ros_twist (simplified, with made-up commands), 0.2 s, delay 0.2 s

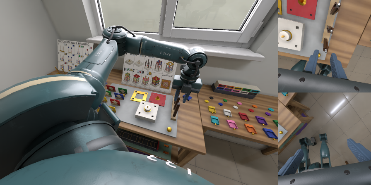R 361 -208 382, 0 0 -100, 0 -100 0, 110. L 467 185 171, -1 -1 -100, 50 -86 0, 30. Base. Head 48 42. Camera 85 63 526, 49 56 -67, 75 -66 0

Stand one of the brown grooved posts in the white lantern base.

right_twist: {linear: {x: 0.000, y: 0.000, z: 0.000}, angular: {x: 0.00, y: 0.00, z: 0.00}}
right_gripper: {position: 0.110}
left_twist: {linear: {x: 0.002, y: 0.000, z: -0.004}, angular: {x: 0.00, y: 0.00, z: 0.00}}
left_gripper: {position: 0.030}
cmd_vel: {linear: {x: 0.000, y: 0.000}, angular: {z: 0.00}}
head: {pan: 0.00, tilt: 0.00}
